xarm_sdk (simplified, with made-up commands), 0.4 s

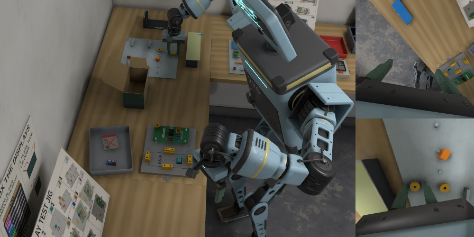R 212 -644 25, 0 0 -100, 90 -44 0, 36. L 512 361 306, 0 0 -100, 17 -98 0, 110. Base. Camera 958 1077 1430, -30 -64 -71, -93 38 5
right.set_servo_cartesian([212.3, -644.3, 25.3, -179.8, 0.0, 63.9])
right.set_gripper_position(280)
left.set_servo_cartesian([512.3, 360.8, 306.2, 179.8, 0.1, 10.0])
left.set_gripper_position(850)
base.move(0.0, 0.0, 0.0)

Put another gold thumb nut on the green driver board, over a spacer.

right.set_servo_cartesian([212.3, -644.3, 26.2, -179.8, 0.0, 63.9])
right.set_gripper_position(2)
base.move(0.0, 0.1, 0.0)
